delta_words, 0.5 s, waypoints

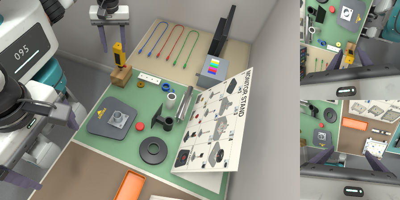R -191 413 143, 0 100 0, -33 0 -94, 128. L -122 513 608, 0 100 -1, -100 0 -7, 60. Base. Camera 770, 3 82 57, 100 -4 0

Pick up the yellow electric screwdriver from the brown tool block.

R right 0 L right 6 up 15 away 49 cw 21 B500500500
